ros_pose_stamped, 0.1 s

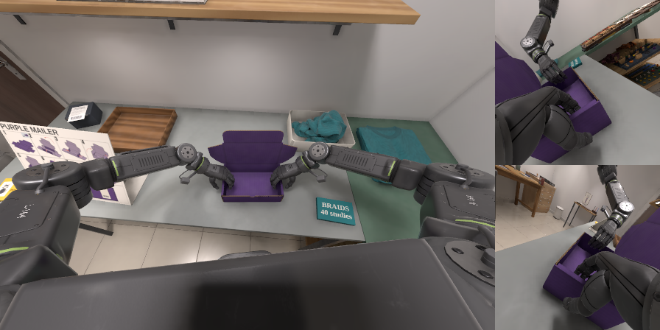R 395 -170 52, -20 15 -97, 8 99 14, 37, tips 13 15 104, 19 65 105, 3 64 105, -10 61 102, -24 67 92. L 415 62 53, -21 -11 -97, 9 99 -13, 40, tips 13 -14 105, 17 -66 106, 3 -66 106, -10 -65 102, -24 -71 92. Base. Head -6 57. Camera 124 -7 662, 53 -5 -84, -10 -100 0
right_pose: {position: {x: 0.3946, y: -0.1701, z: 0.0522}, orientation: {x: -0.031, y: -0.992, z: -0.071, w: 0.102}}
right_gripper: {position: 0.0373}
right_thumb: {thumb_x: 0.0133, thumb_y: 0.0146, thumb_z: 0.1039}
right_index: {index_x: 0.0188, index_y: 0.0651, index_z: 0.1053}
right_middle: {middle_x: 0.0034, middle_y: 0.0638, middle_z: 0.1051}
right_ring: {ring_x: -0.0104, ring_y: 0.0609, ring_z: 0.1021}
right_little: {little_x: -0.0237, little_y: 0.0667, little_z: 0.0918}
left_pose: {position: {x: 0.4147, y: 0.0622, z: 0.0526}, orientation: {x: -0.052, y: -0.992, z: 0.059, w: 0.103}}
left_gripper: {position: 0.0395}
left_thumb: {thumb_x: 0.0130, thumb_y: -0.0143, thumb_z: 0.1046}
left_index: {index_x: 0.0174, index_y: -0.0665, index_z: 0.1059}
left_middle: {middle_x: 0.0035, middle_y: -0.0663, middle_z: 0.1056}
left_ring: {ring_x: -0.0102, ring_y: -0.0651, ring_z: 0.1022}
left_little: {little_x: -0.0245, little_y: -0.0710, little_z: 0.0920}
base: {forward: 0.0000, left: 0.0000, turn_left: 0.000}
head: {pan: -0.098, tilt: 1.002}

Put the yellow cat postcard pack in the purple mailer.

right_pose: {position: {x: 0.3899, y: -0.1716, z: 0.0840}, orientation: {x: -0.095, y: -0.992, z: -0.036, w: 0.070}}
right_gripper: {position: 0.0686}
right_thumb: {thumb_x: 0.0128, thumb_y: -0.0038, thumb_z: 0.1044}
right_index: {index_x: 0.0178, index_y: 0.0816, index_z: 0.1053}
right_middle: {middle_x: 0.0033, middle_y: 0.0823, middle_z: 0.1056}
right_ring: {ring_x: -0.0104, ring_y: 0.0801, ring_z: 0.1027}
right_little: {little_x: -0.0234, little_y: 0.0812, little_z: 0.0888}
left_pose: {position: {x: 0.4097, y: 0.0639, z: 0.0844}, orientation: {x: 0.011, y: -0.997, z: 0.027, w: 0.067}}
left_gripper: {position: 0.0729}
left_thumb: {thumb_x: 0.0125, thumb_y: 0.0053, thumb_z: 0.1045}
left_index: {index_x: 0.0174, index_y: -0.0844, index_z: 0.1048}
left_middle: {middle_x: 0.0035, middle_y: -0.0845, middle_z: 0.1056}
left_ring: {ring_x: -0.0102, ring_y: -0.0828, ring_z: 0.1028}
left_little: {little_x: -0.0235, little_y: -0.0828, little_z: 0.0885}
